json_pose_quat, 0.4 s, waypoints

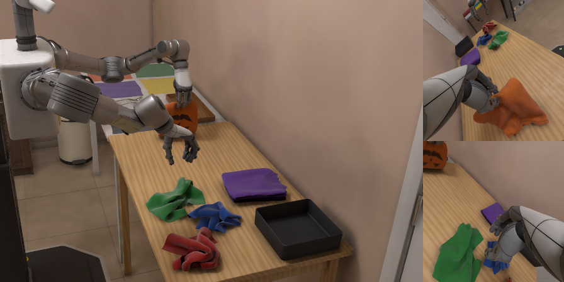R 472 -360 973, 0 0 -100, 98 22 0, 39, tips 14 23 134, 25 78 135, 7 78 135, -12 79 131. L 639 133 959, 1 17 -99, 2 99 17, 0, tips 18 -45 133, 25 -62 136, 6 -60 134, -11 -56 131. Base. Camera 19 -1720 1747, 35 83 -44, 93 -37 4
{"right": {"position": [0.472, -0.360, 0.973], "rotation": [0.001, -0.625, -0.780, -0.002], "gripper": 0.039, "thumb": [0.014, 0.023, 0.134], "index": [0.025, 0.078, 0.135], "middle": [0.007, 0.078, 0.135], "ring": [-0.012, 0.079, 0.131]}, "left": {"position": [0.639, 0.133, 0.959], "rotation": [0.002, 0.012, 0.996, 0.084], "gripper": 0.000, "thumb": [0.018, -0.045, 0.133], "index": [0.025, -0.062, 0.136], "middle": [0.006, -0.060, 0.134], "ring": [-0.011, -0.056, 0.131]}, "base": [0.000, 0.000, 0.000]}

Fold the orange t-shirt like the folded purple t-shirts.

{"right": {"middle": [0.006, 0.077, 0.135]}, "left": {"position": [0.639, 0.146, 0.985], "rotation": [-0.001, 0.009, 0.999, 0.051], "thumb": [0.019, -0.059, 0.127], "index": [0.023, -0.050, 0.131], "middle": [0.006, -0.056, 0.132]}}
